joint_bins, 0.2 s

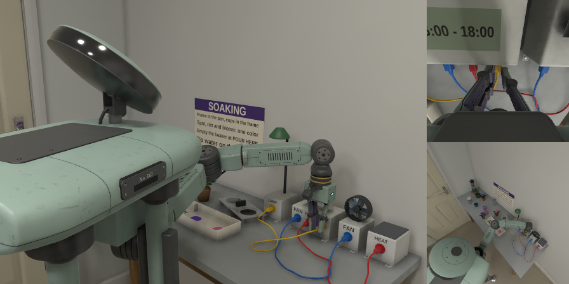R joints -5 106 87 79 76 96 126, 704 -338 54, 2 0 -100, -35 -94 -1, 13. Torso joints 611. Base. Camera -497 -547 603, 88 42 -23, 44 -90 0

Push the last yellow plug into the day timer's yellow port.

128 128 128 128 127 129 128 0 128 128 128 128
